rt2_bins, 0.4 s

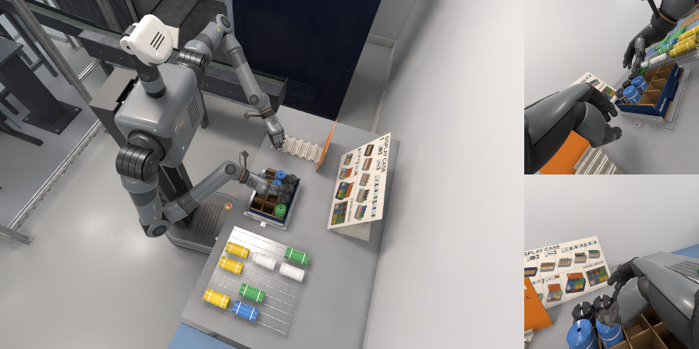R 466 13 151, 64 48 -60, 71 -67 23, 51, tips 17 13 124, 27 80 125, 6 81 124, -13 40 66. L 414 228 129, 30 -30 -91, -65 63 -42, 20, tips 17 -29 123, 25 -65 124, 6 -65 124, -13 -40 66. Base. Camera 535 -560 1275, -11 47 -88, 97 26 2

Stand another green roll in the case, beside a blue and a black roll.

0 138 108 145 88 95 163 119 128 128 128 128 128 128 128 128 128 128 128 128 128 128 128 128 128 128 203 128 128 128 128 128 128 128 128 128 128 128 128 128 128 128
